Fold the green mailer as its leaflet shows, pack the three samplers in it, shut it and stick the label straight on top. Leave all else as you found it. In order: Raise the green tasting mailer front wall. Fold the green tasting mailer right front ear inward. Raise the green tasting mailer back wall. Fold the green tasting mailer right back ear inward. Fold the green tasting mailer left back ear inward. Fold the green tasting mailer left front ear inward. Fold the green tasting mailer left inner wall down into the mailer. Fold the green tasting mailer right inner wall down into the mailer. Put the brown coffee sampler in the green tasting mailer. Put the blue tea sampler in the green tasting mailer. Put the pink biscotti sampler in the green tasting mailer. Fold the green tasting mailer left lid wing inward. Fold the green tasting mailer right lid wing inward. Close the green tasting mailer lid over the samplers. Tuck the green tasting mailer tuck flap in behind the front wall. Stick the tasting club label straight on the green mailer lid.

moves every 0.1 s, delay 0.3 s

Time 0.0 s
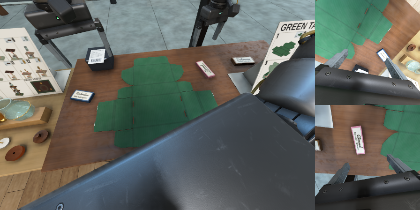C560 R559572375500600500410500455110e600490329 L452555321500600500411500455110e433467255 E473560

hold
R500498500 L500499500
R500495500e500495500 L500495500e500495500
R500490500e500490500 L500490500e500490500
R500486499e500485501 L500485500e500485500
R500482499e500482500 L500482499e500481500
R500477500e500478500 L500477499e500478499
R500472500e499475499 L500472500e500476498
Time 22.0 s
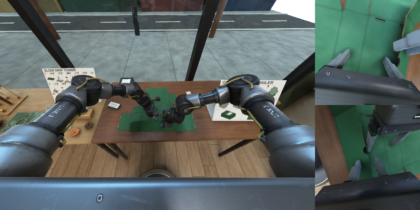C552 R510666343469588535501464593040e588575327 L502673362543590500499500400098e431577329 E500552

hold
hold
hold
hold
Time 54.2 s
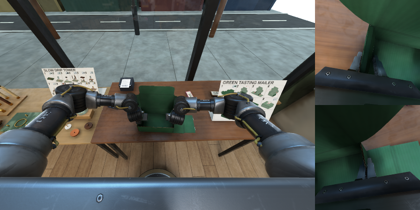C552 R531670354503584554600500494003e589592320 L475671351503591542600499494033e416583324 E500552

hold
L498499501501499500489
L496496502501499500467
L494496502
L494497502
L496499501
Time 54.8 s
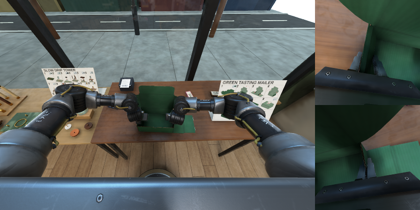C552 R531670354503584554600500494003e589592320 L475671351503591541600500493033e416583324 E500552

L499499501
hold
hold
hold
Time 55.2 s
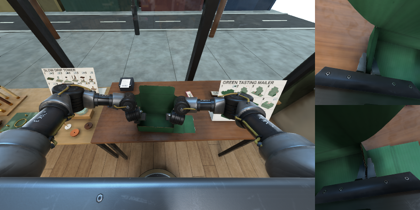C552 R532670354503584554600501494003e590592320 L473670352502591542600500494009e414582324 E500552

L501500501500501499506
L501501501
L501503500
L501504500
L501506500
L501508500
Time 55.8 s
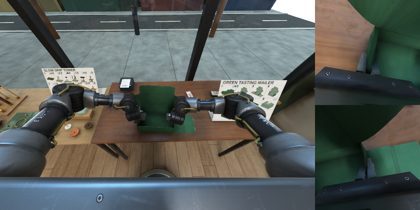C552 R532670354503584554600501494003e590592320 L473670352502591542600500494009e414582324 E500552

L501510500
L501512500
L501513500
L501513500501500500506
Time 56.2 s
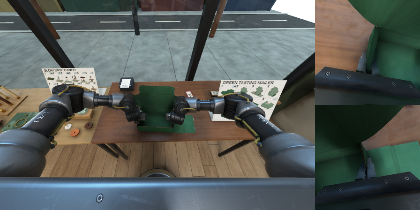C552 R532670355503584554600500494003e589592321 L473671352503591542600500494009e413583324 E500552

hold
L501512501
hold
hold
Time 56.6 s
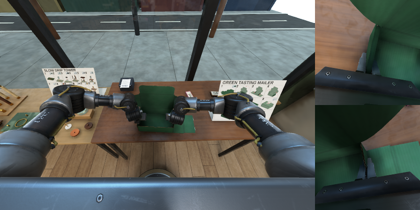C552 R532670355503584554600500494003e589592321 L473672352502591540600500494010e414583324 E500552

hold
hold
R500501502501500500518 L501509501503501499490
R498497502500499500526 L501507500
R491493498494499502500
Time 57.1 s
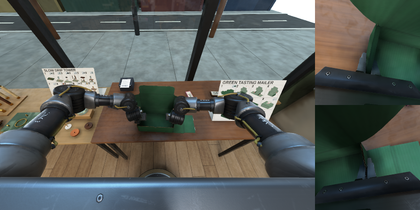C552 R532670355503584554600500494003e589592321 L473672352502592540600500494009e414583324 E500552

R483490493489499504500e493487508
R479489493493500508500e497489505
R478491497501500511500
R478493503506501513500
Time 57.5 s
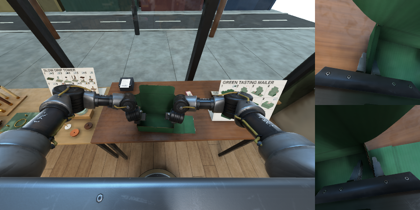C552 R529668353501587549600502494029e588591321 L472672351503592540600500493009e413583323 E500552

R479494508507501512500
R483496514506501507500
R486497516505501502500
R491499512
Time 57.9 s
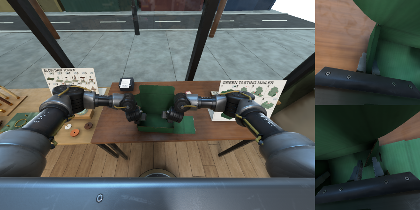C552 R520665353488586550598517494029e589590321 L472672352503592540600500493009e413583323 E500552

hold
hold
hold
hold
